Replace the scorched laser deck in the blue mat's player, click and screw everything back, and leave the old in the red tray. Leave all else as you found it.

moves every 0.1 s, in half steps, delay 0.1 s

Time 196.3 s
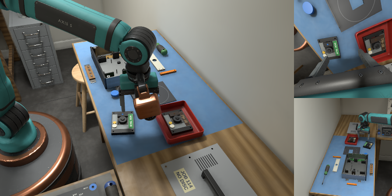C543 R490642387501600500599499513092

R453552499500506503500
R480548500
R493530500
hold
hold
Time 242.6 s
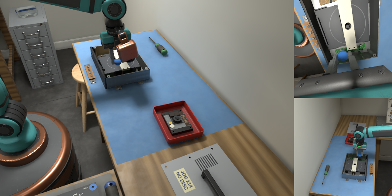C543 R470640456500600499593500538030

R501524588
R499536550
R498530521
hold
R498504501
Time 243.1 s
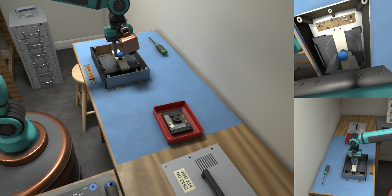C543 R471644473500600500593500538030

hold
hold
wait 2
R499500498
hold
R499502498
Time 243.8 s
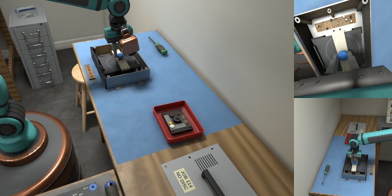C543 R471646474500600500593500538030

hold
R497502500
R497502500
hold
R498502501
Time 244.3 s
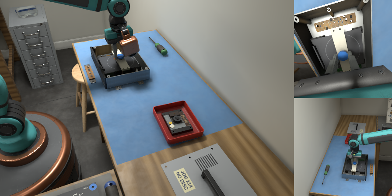C543 R471646474500600500593500538030

hold
R497502500
R497504500
R497508500
R499510498
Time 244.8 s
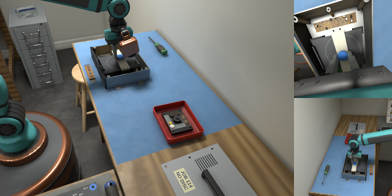C543 R470647474500600500593500538030

hold
hold
hold
R498500501500500500518
hold
hold
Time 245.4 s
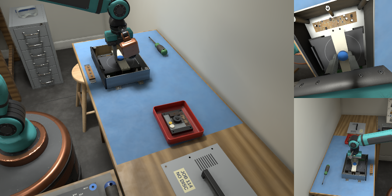C543 R471649474500600500593500538037

hold
R499490498
R499470498
R501450492
R512442469
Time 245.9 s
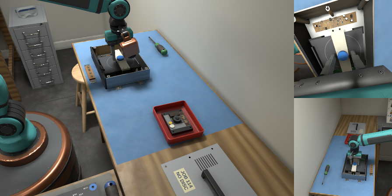C543 R471648474500600500593500538048

R528448440
R547466405
R560484378
R566496362
R569498357
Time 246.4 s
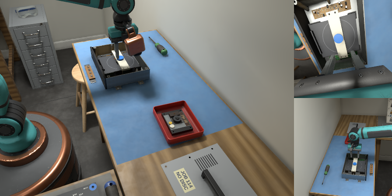C543 R478639460500600500593500538048

R569498357
R571498355
R568498355
R568498355
R568498355
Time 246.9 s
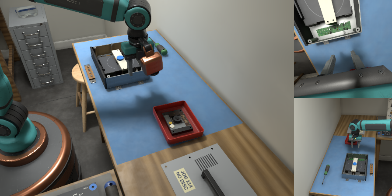C543 R493639430499600501593500538048

R571498355
R571498355
R569498357
R569498357
R569498357
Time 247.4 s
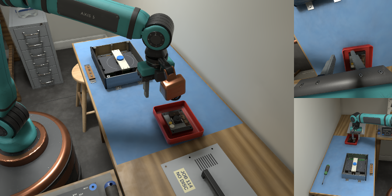C543 R508639400500600501593500538048

R569498357
R569498357
R569498357
R569498357
R571498358
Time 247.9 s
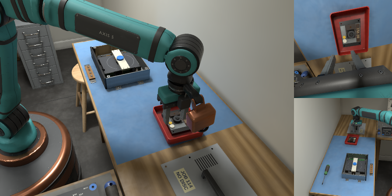C543 R523639370500600501593500538048

R568498358
R569498357
R567500361499500498500
R563504371
R552514394499500496500
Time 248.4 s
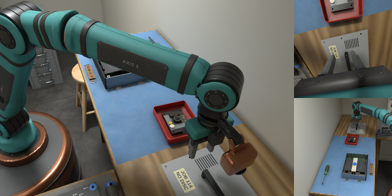C543 R538639339500600501593500538048

R534530431503500493500
R518538463503500490500
R506528488
hold
hold
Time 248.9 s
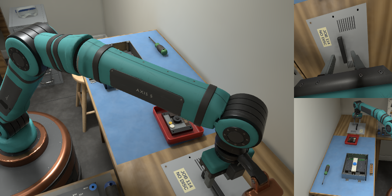C543 R546645324504600502593496538048

hold
R497496500
hold
hold
hold
R497496502
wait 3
